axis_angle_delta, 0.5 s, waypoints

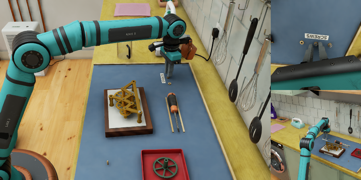R 845 268 43, 0 0 -100, -33 95 0, 18. Camera 654 -714 694, 3 79 -61, 100 -4 1

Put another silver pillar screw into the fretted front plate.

position: -0.1 0.1 -1.1
